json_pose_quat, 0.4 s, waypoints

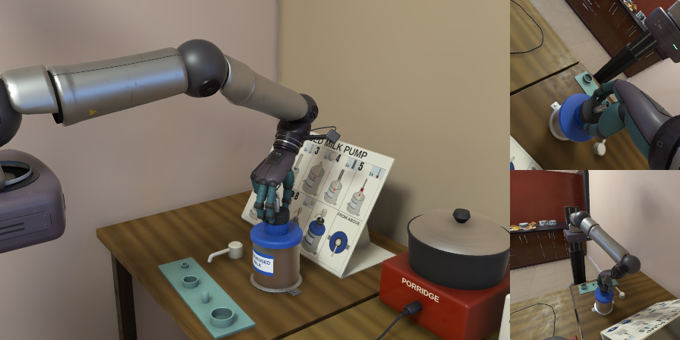R 616 5 169, 0 0 -100, -95 -30 0, 49, tips 14 14 124, 24 78 125, 6 77 125, -10 42 57, -22 41 51. Base. Camera -54 -857 644, 55 77 -33, 81 -58 0
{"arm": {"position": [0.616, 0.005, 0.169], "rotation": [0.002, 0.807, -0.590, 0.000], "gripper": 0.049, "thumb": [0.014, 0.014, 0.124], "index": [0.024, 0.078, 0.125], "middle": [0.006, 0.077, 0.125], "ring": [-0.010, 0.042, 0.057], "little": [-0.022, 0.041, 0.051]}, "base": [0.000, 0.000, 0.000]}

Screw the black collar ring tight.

{"arm": {"position": [0.616, 0.003, 0.169], "rotation": [0.000, 0.741, -0.671, -0.003], "gripper": 0.058, "thumb": [0.014, 0.008, 0.124], "index": [0.024, 0.083, 0.126], "middle": [0.006, 0.083, 0.126], "ring": [-0.009, 0.041, 0.057], "little": [-0.022, 0.041, 0.052]}}
